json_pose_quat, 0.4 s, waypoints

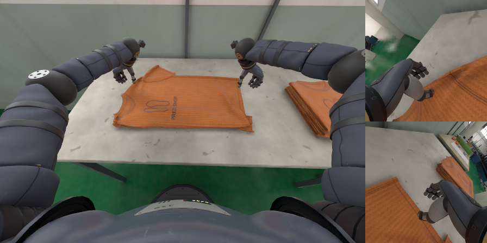R 662 -337 70, -1 1 -100, 24 -97 -1, 49, tips 15 15 124, 21 79 126, 4 79 125, -13 80 122, -28 82 109. L 713 305 58, 0 -1 -100, -37 -93 1, 43, tips 15 -18 124, 21 -76 125, 4 -76 125, -13 -76 121, -28 -78 109. Base. Head 0 55. Camera 122 0 492, 57 0 -82, 0 -100 0
{"right": {"position": [0.662, -0.337, 0.070], "rotation": [0.006, -0.992, -0.122, 0.003], "gripper": 0.049, "thumb": [0.015, 0.015, 0.124], "index": [0.021, 0.079, 0.126], "middle": [0.004, 0.079, 0.125], "ring": [-0.013, 0.080, 0.122], "little": [-0.028, 0.082, 0.109]}, "left": {"position": [0.713, 0.305, 0.058], "rotation": [0.006, 0.982, -0.188, 0.000], "gripper": 0.043, "thumb": [0.015, -0.018, 0.124], "index": [0.021, -0.076, 0.125], "middle": [0.004, -0.076, 0.125], "ring": [-0.013, -0.076, 0.121], "little": [-0.028, -0.078, 0.109]}, "base": [0.000, 0.000, 0.000], "head": [0.001, 0.961]}

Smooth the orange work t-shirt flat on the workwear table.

{"right": {"position": [0.687, -0.328, 0.055], "rotation": [0.011, -0.994, -0.109, 0.003], "thumb": [0.015, 0.014, 0.124]}, "left": {"position": [0.714, 0.302, 0.046], "rotation": [0.010, 0.982, -0.188, 0.000]}, "head": [-0.001, 0.960]}
